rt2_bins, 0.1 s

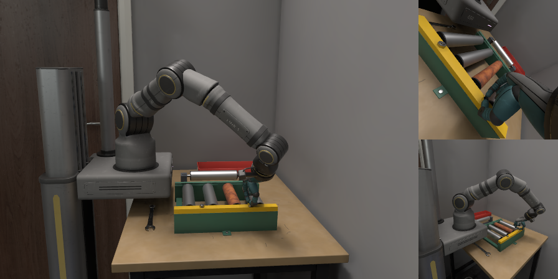R 408 -191 79, 0 0 -100, -16 99 0, 4, tips 15 27 91, 15 48 92, 6 38 53. Base. Camera 207 -1098 465, 9 97 -21, 100 -9 1

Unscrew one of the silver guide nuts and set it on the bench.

0 128 128 128 128 129 143 255 127 121 133 126 134 134 128 128 128 128 128 128
